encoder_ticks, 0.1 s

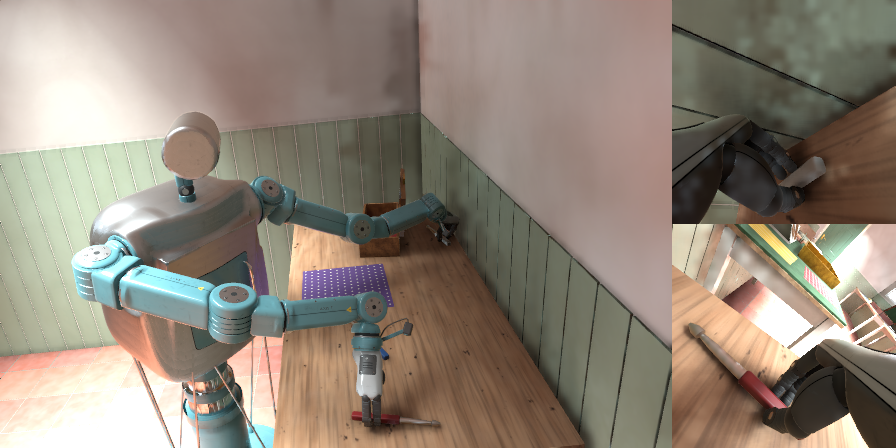R joints 87 -15 -96 41 51 -98 121, 592 -9 16, -1 0 -100, 45 -89 0, 14, tips 15 29 125, 21 59 126, 4 58 126. L joints 51 40 56 42 -45 -55 7, 338 845 17, -35 23 -91, -31 -94 -12, 18, tips 14 -28 125, 21 -60 126, 4 -62 126. Torso joints 242. Base. Camera 1068 -662 796, -58 72 -39, 80 60 -9
3037,1882,961,2520,2632,930,3426,14,15,29,125,21,59,126,4,58,126,2633,2509,2688,2531,1538,1426,2133,18,14,-28,125,21,-60,126,4,-62,126,242,0,0,2048

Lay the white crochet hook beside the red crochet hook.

3036,1881,961,2518,2632,930,3426,0,17,48,119,20,49,122,4,55,123,2632,2510,2688,2527,1538,1429,2136,13,15,-29,125,21,-54,126,4,-62,125,242,0,0,2048
